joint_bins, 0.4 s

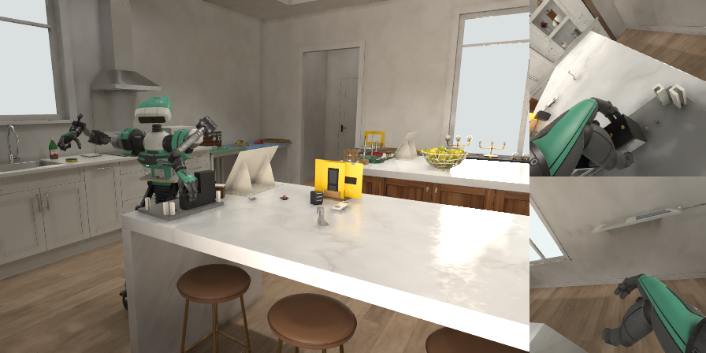R joints 82 99 -55 128 93 -48 78, 460 -275 291, 33 69 -64, 90 -43 0, 64, tips 15 7 125, 23 86 126, 6 86 125, -10 40 66, -21 39 59. L joints -37 130 17 88 83 -64 100, 530 500 79, -2 -1 -100, -34 -94 1, 64, tips 15 -7 125, 24 -86 126, 6 -86 125, -10 -41 66, -21 -39 59. Torso joints 284. Base. Camera 2076 1429 519, -93 -31 -19, -32 95 0

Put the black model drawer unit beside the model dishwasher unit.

128 128 128 128 128 128 128 170 128 128 128 128 128 128 128 128 128 128 128 128 128 128 128 161 126 130 134 139 102 110 172 128 128 128 128 128 128 128 128 128 128 128 128 128 128 128 128 128 128 128
